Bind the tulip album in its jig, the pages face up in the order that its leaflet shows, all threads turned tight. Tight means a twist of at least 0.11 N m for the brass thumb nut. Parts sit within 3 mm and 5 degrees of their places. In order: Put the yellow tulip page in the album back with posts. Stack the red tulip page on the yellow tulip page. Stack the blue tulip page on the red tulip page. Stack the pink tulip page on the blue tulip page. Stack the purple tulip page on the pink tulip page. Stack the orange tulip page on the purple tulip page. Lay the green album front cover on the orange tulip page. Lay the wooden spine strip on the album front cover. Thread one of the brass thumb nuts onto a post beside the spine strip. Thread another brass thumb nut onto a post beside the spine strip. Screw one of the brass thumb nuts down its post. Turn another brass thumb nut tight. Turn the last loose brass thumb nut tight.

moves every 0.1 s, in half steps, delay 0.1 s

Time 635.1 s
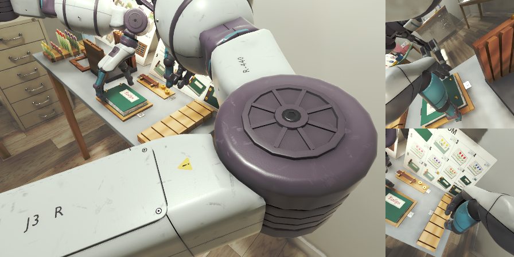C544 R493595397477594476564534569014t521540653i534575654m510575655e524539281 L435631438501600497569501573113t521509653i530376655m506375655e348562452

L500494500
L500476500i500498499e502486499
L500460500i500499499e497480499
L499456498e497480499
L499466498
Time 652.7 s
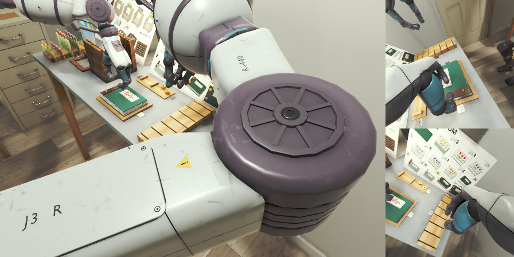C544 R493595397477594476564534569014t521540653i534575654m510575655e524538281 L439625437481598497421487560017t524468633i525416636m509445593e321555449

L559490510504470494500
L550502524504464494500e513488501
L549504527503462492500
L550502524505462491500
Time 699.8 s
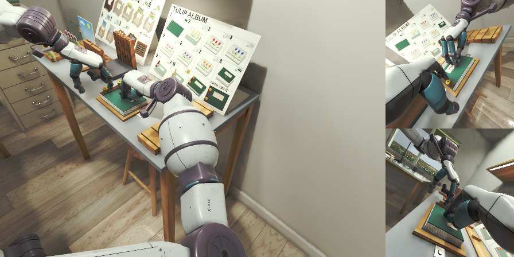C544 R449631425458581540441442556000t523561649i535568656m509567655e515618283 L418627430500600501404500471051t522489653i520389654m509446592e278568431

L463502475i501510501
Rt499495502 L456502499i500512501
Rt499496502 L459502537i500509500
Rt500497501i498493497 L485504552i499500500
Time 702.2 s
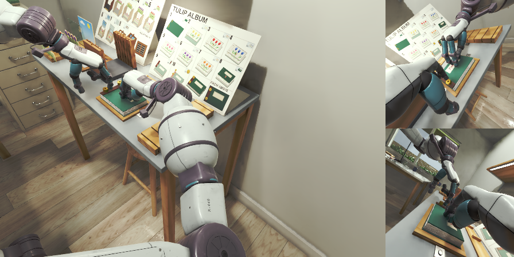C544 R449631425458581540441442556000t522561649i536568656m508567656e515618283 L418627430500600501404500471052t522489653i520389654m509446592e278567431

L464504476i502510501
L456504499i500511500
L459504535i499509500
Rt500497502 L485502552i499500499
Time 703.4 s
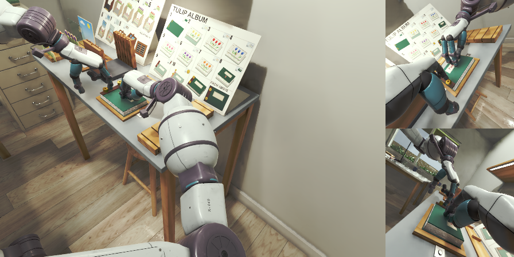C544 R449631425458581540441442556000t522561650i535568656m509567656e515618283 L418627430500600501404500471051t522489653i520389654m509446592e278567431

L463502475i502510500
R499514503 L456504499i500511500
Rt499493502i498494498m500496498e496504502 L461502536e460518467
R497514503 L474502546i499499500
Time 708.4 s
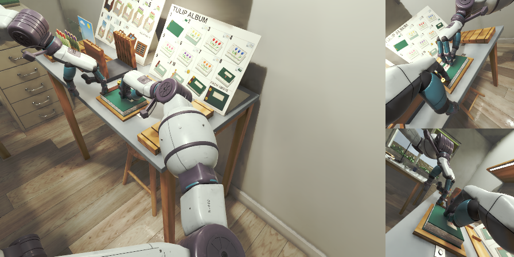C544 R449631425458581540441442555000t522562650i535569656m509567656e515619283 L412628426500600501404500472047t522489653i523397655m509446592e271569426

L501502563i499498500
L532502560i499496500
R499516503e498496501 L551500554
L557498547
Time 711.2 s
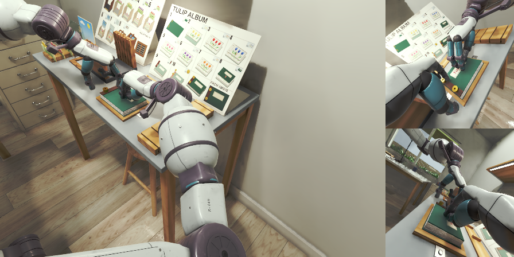C544 R449631425458581540441442555000t523562650i535569656m509567656e515618283 L423627438500600501404500472048t522489653i523396655m509446592e282566434

L483502536i499499499
hold
L501502502
hold
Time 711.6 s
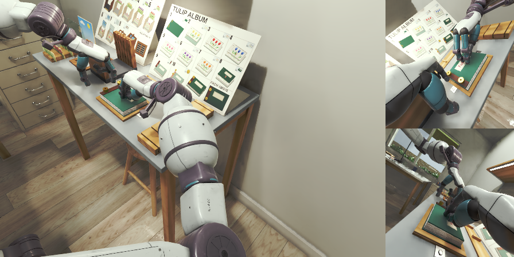C544 R449631425458581540441442555000t523562650i535569656m509567656e515618283 L419627443500600500404500472048t522489653i522396654m509446592e280566432

L504502505
L523502514
L542502521
Re498506501 L543502508e541482524
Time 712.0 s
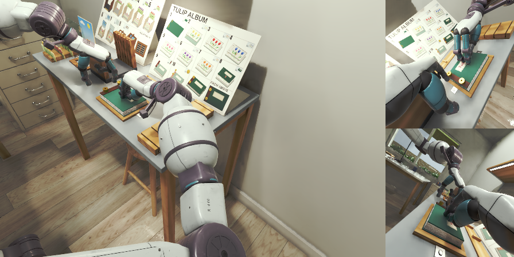C544 R449631425458581540441442556000t522562650i535569656m509567656e515618283 L423627445500600500404500472047t522489653i522397654m509446592e285565435

R499516503 L534502488i500497500
L524500475
R497514503 L513502470i502499501
L499502472i502503501
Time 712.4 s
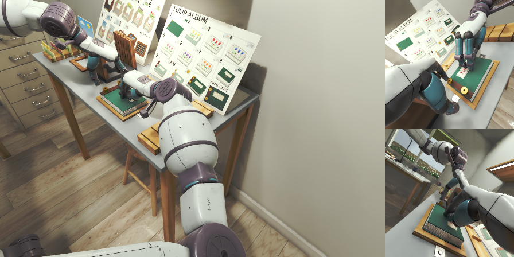C544 R449631425458581540441442555000t523562650i535569656m509567656e515618283 L429627443500600501404500471050t522489653i520391654m509446592e290563438

L486502473i502505501
L470502476i501506500
L459502485i500507500
L460502517i499506500
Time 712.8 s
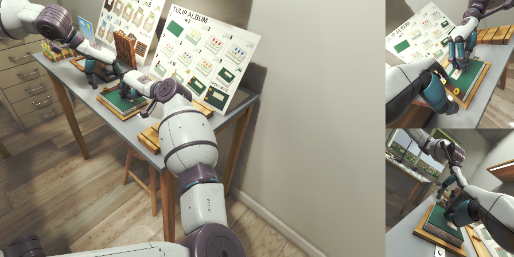C544 R449631425458581540441442555000t523562650i535569656m509567656e515618283 L425627437500600501404500472049t522489653i523395655m509446592e284565435

L472502547i499501500
R499514503 L506502550i499499500
L535502535i500498500
L543502510i500498500
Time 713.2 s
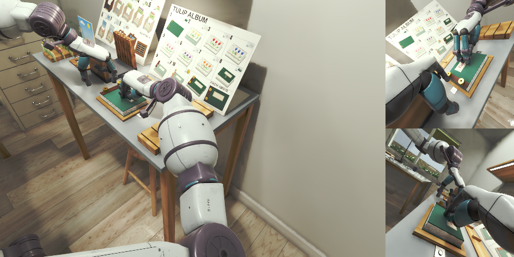C544 R449631425458581540440442556000t523562650i535569656m509567656e515618283 L422627445500600500404500472047t522489653i521397655m509446592e285565435

L536502487
L522502475
L512502471
L499502472
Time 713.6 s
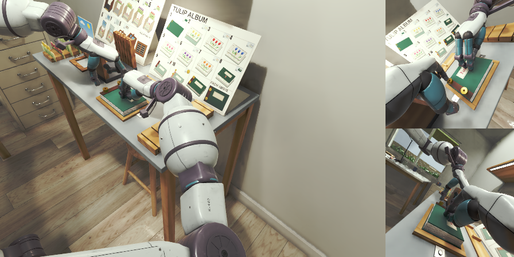C544 R449631425458581540440442556000t523562650i535569656m509567656e515618283 L429628443500600500404500471050t522489653i520391654m509446592e290564438

L486502473i502505500
L471502473i502507500
L460502482i501508500
L459502515i500507500
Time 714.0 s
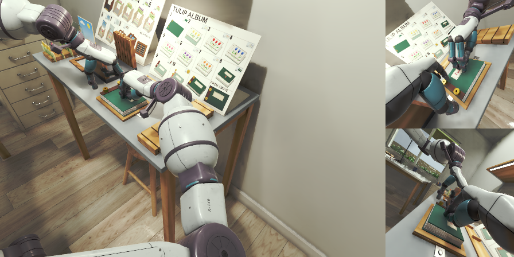C544 R449631425458581540441442555000t523562650i535569656m509567656e515618283 L425628437500600501404500472049t522489653i523395654m509446592e284565435

L472502547i499500500
L504502550i499498500
R499516503 L535502537
Re498502501 L543502510e541482524
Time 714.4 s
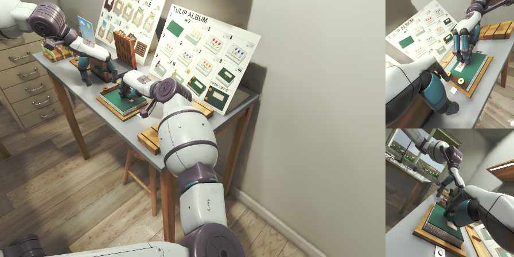C544 R449631425458581540440442556000t523562650i535569656m509567656e515618283 L422628445500600500404500472048t522489653i522396654m509446592e285565435

L536502487e532482519
L522500475
L512502471
L498502470i502503501
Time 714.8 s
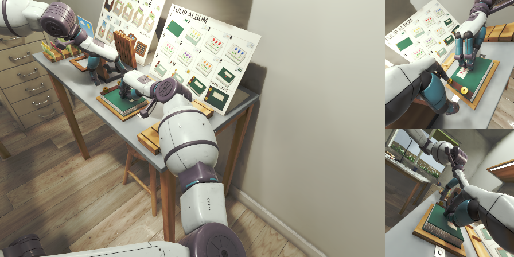C544 R449631425458581540441442555000t523562650i535569656m509567656e515618283 L429628443500600500404500471050t522489653i520391654m509446592e290563438

R498514501 L488502472i502505501
L471502473i501507501
L460502482i501509500
L459502515i500509500
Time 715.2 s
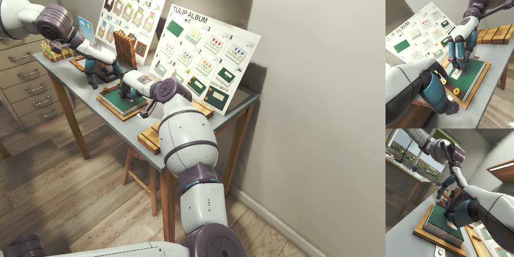C544 R449631425458581540441442555000t523562650i535569656m509567656e515618283 L425628437500600501404500472049t522489653i522394655m509446592e284565435

L472502547i499501500
L506502550i499498500
L535504535i499497500
R499516503 L543502510
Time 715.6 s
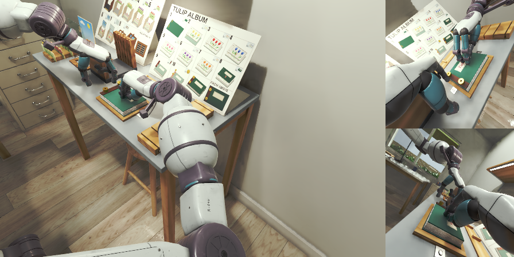C544 R449631425458581540441442556000t522562650i535569656m509567656e515618283 L422628445500600500404500472047t522489653i522397655m509446592e285565435

L536500487
L522500475i501497500
L512502471
R498514501 L499502472i502503500
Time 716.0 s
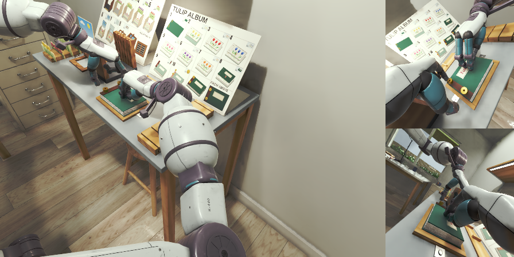C544 R449631425458581540441442555000t523562650i535569656m509567656e515618283 L429628443500600500404500471050t522489653i520391654m509446592e290564438

L488502472i502505500
L471502473i502507500
L458502483i501508500
L459502515i500508500
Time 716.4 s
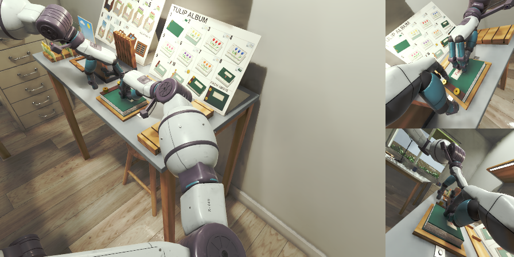C544 R449631425458581540441442555000t523562650i535569656m509567656e515618283 L425628437500600501404500472049t522489653i523394654m509446592e284565435

L471502545i499501500
R499514503 L506502550i499498500
L535504535
R499516503e499502503 L543504508e541482524
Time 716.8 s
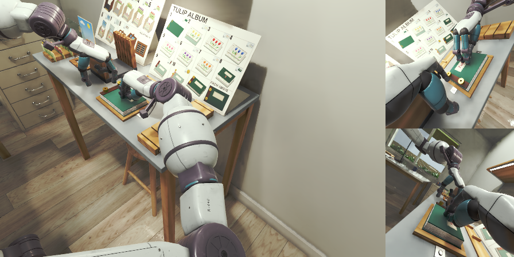C544 R449631425458581540440442556000t522562650i535569656m509567656e515618283 L422628445500600500404500472048t522489653i522397654m509446592e285565435

Re498506501 L536502487
L524498475m500500501
L512502471i501500501
R498514501 L499502472i502503501
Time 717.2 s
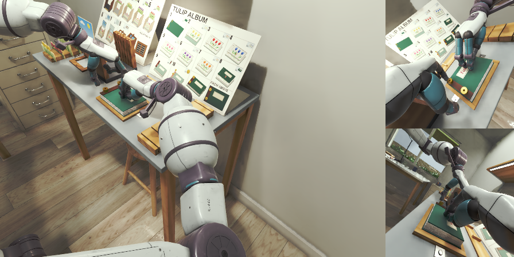C544 R449631425458581540441442555000t523562650i535569656m509567656e515618283 L429628443500600500404500471050t522489653i520391654m509446593e290563438

L488502472i502505501
L471504473i502507501
L458504483i501508500
L457502516i500508500
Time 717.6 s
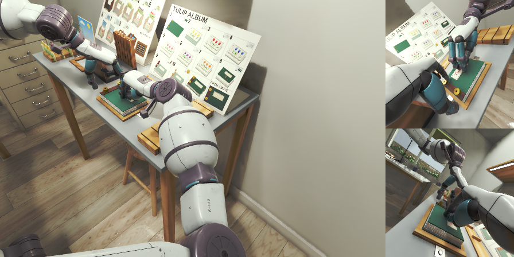C544 R449631425458581540441442555000t523562650i535569656m509567656e515618283 L425628437500600501404500472049t522489653i523394655m509446593e284565435

L471502545i499502500
R499514503 L508502549i499498500
L536502534i499497500
R499516503 L543502510
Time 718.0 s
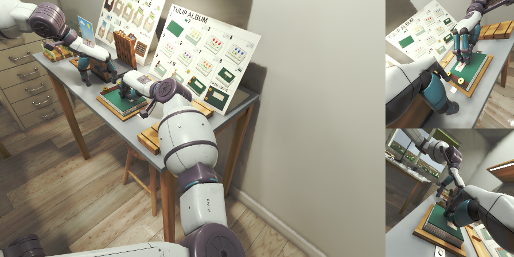C544 R449631425458581540440442556000t523562650i535569656m509567656e515618283 L423628445500600500404500472047t522489653i522397655m509446593e285565435

L534504488
L521502473i501498500
L512502471
L501502471
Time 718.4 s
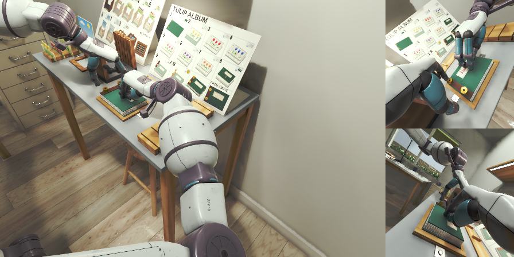C544 R449631425458581540440442555000t523562650i535569656m509567656e515618283 L429628443500600500404500471051t522489653i520391654m509446593e290564438

R499514503 L493500473i502506500
L496500476i501507500e497496499
L505498481i500507500e506492504
L506498489e506496504
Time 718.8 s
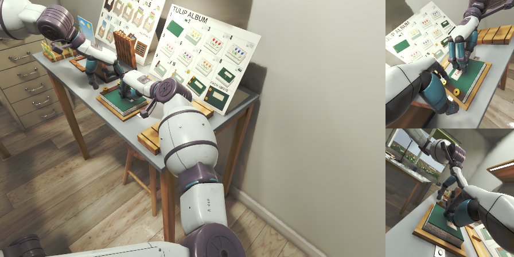C544 R449631425458581540440442555000t523562650i535569656m509567656e515618283 L428628438500600501404500471048t522489653i522396654m509446593e290563438

L503502497i500499500e503500501
Li500498500e500500500
hold
L501498502t500499500i500502497
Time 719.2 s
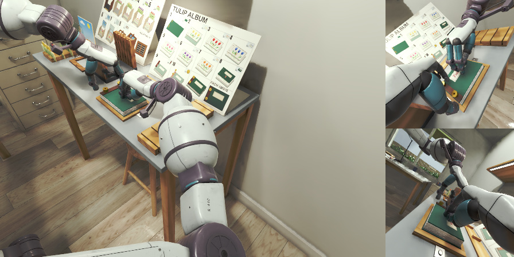C544 R449631425458581540440442555000t523562650i535569656m509567656e515618283 L429627437500600501404500472048t522489653i522396654m509446593e290563438

L503484501t500495494i500506491
L503470503500496500500t501491486i501508486
L504478505500486500500t502489481i502508484
L505494507500476500500t502492486i503508490
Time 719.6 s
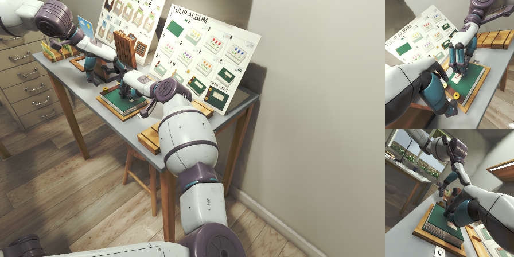C544 R449631425458581540440442555000t523562650i535569656m509567656e515618283 L429623437500600501406500467033t523479640i523406640m509446593e290562438

L507504510500468500500t501492493i502509495
L507506512500464500500t500493498i501509499
L509506511500464500500t500492500i500505500e524488511
L509506511500464500500t500503500i500501499m500500499e530486513
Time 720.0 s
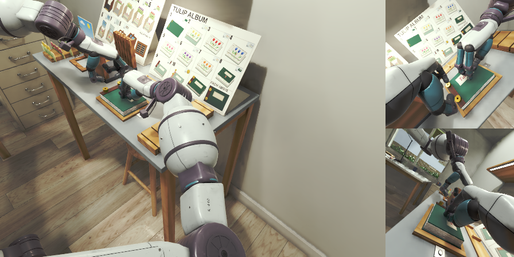C544 R449631425458581540440442556000t523562650i535569656m509567656e515618283 L431623439500600500417500444019t524470633i525416635m509446593e294561440

L508508509501464502500t501498499i501506498m500500497e532490514
R498516501 L507508510501464502500t500501500i500501500m499500500e534492514
L509506511501464502500t500497500e537488515
L509506511501464502500t500499500i500500501m500500501e542490517
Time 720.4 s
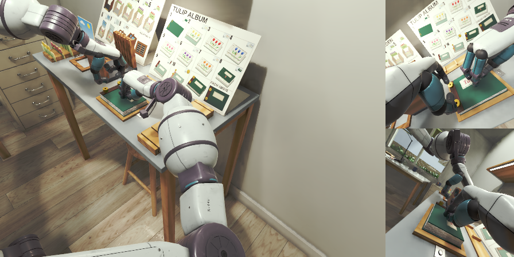C544 R449631425458581540441442555000t523562650i535569656m509567656e515618283 L432624441500600500436500424017t524469633i526418635m508446592e301559443

R499514503 L509508511501466502500t500495498i501505498m500500497e541488515
L509508511501466502500t500498500i500499500m500500501
L507506512501464502500m500500501
L508506509501464502500
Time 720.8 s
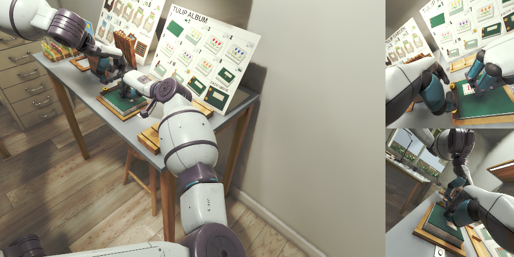C544 R449631425458581540440442555000t523562650i535569656m509567656e515618283 L434625443500600500458500409014t524467633i526418635m508446593e310557446

L508506509501464502500
L509508511501464502500
L508508509501468502500e550488509
L508508508501472502500e541486509
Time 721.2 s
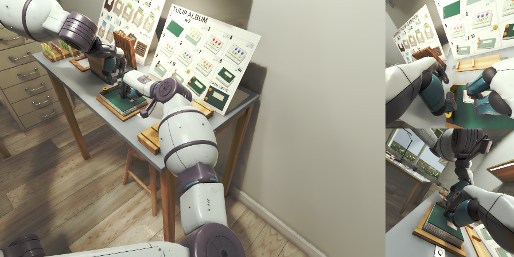C544 R449631425458581540441442555000t523562650i535569656m509567656e515618283 L435627445500600500483500401015t524467633i526417635m508446593e320555449

L505512507500480500500
L502520506500488500500
L502524504
L501524502
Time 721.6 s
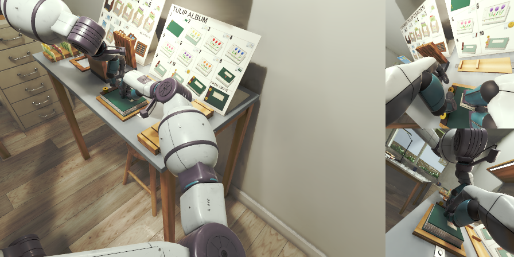C544 R449631425458581540441442555000t523562650i535569656m509567656e515618283 L436630446500600500494500400015t524467633i526417635m508446593e325555449

L500516500
L500508500
hold
Lt500498500i500501500
Lt500495500i501505500
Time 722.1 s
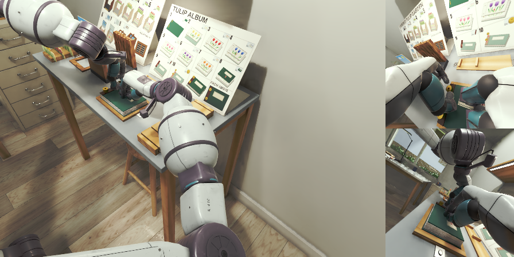C544 R449631425458581540441442555000t523562650i535569656m509567656e515618283 L436632446500600501494501400015t524467633i526417635m508446593e325556450

hold
Li501505500
Li500505500
Lt500504500
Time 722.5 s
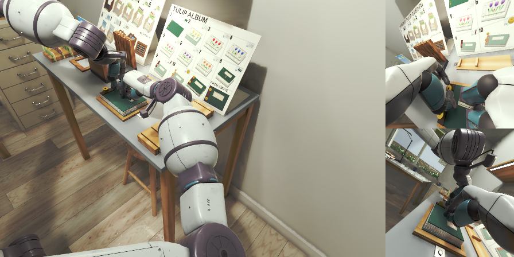C544 R449631425458581540441442555000t523562650i535569656m509567656e515618283 L436632446500600501494501400008t524462634i527423635m508446593e325556450

Li500505500
Li501505500
Lt500500499i500500499
Lt500494498i500503498m500500498
Lt500490497i501507496m500501496
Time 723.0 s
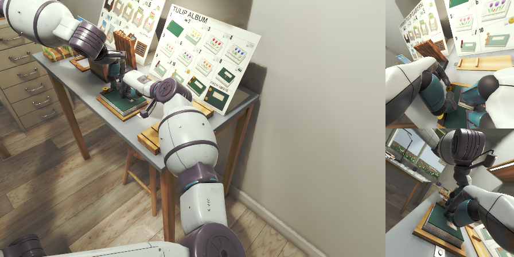C544 R449631425458581540441442555000t523562650i535569656m509567656e515618283 L436632446500600500494501400009t524466633i527426635m508446593e325556450

Lt501488496i502510495
Lt501491497m500500496
Lt501490496i502511495m500500496
Lt501492497i502510496m500500496
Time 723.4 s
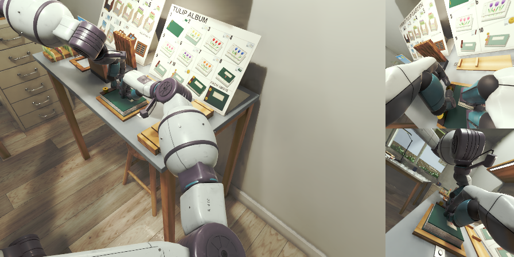C544 R449631425458581540441442555000t523562650i535569656m509567656e515618283 L436632446500600500494500400004t524461632i527427635m509446588e325556450

Lt500495499i501507498m500500496
Lt500496499i501506498m500500496
Lt501495498i501507497m500500496
Lt501493497i502508496m500500497
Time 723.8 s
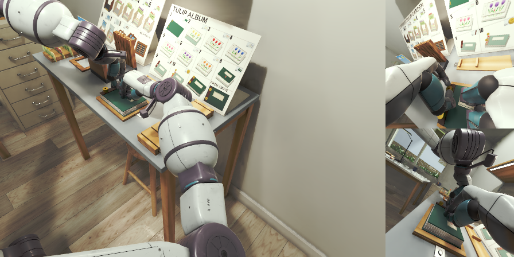C544 R449631425458581540441442555000t523562650i535569656m509567656e515618283 L436631446500600501494501400004t524461633i527427635m509446583e325556450

L501504502498502501500t501492497i502510495m500499497
L501504502498516501500t501490496i502511494
L503504503500530500500m500498499
L503504503500538500500m500499499
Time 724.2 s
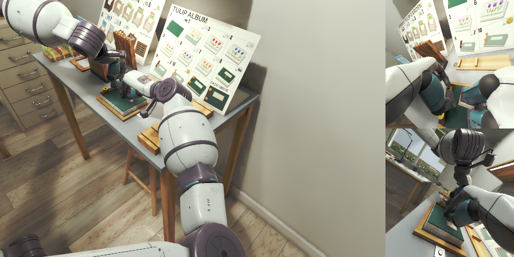C544 R449631425458581540441442555000t523562650i535569656m509567656e515618283 L436631446500600500486500401005t524461633i527427635m509445579e321557449

L501504502500540500500e459502491
L501502502500540500500
L503502501499540498500
L502502504499540498500
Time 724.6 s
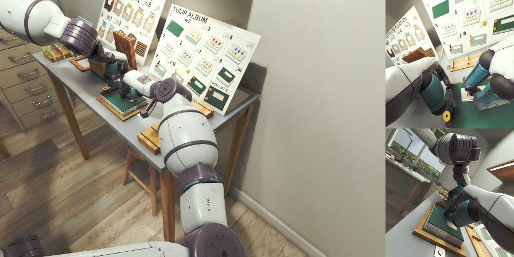C544 R449631425458581540441442555000t523562650i535569656m509567656e515618283 L436632446499600500458500409005t524461633i527427635m509444578e313558447

L501502502499540498500
L503502501499538498500
L503502501499538498500
L501502502499538498500t501492497i502510495e469502489
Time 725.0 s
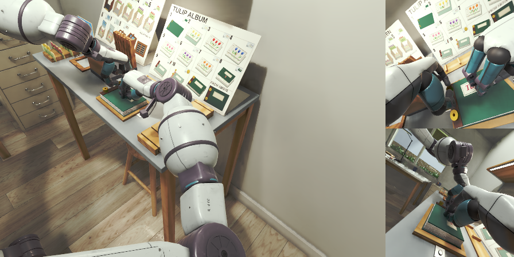C544 R449631425458581540441442555000t523562650i535569656m509567656e515618283 L437632446499600500433500425005t525461633i527427635m509444578e305560445

L501502502499540498500t500495499i501507497
L501502502502540499500t500496499i501506497
L501502502500538500500t500495498i501507496
L501504502499538498500t500494497i502508495
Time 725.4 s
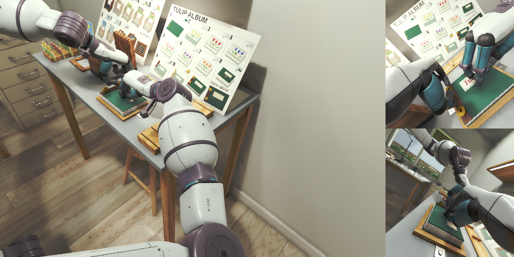C544 R449631425458581540441442555000t523562650i535569656m509567656e515618283 L437631446499600501414500448005t525461633i527427636m509444578e300560443

L503504501499538498500t500493497i502510495
L501504502499538498500t500492497i502511495
L501504502498538501500t500490496i502511494
L501504502498538501500t500492497
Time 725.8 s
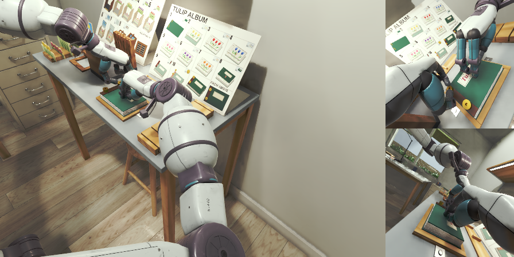C544 R449631425458581540441442555000t523562650i535569656m509567656e515618283 L437631446500600501403500475005t525461633i527427636m509444578e299561442

Re500502500 L501504502500536500500t500491496e504494500
L501504502500522500500
hold
hold
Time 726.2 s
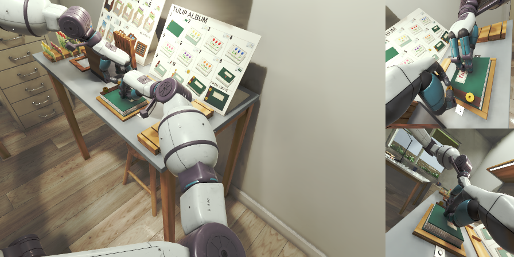C544 R449631425458581540441442555000t523562650i535569656m509567656e515618283 L437631446500600501400500495005t526461633i527427636m509444578e299560442

L501504502500516500500
L501504502500532500500
L501504502498536501500
L501504502498534501500
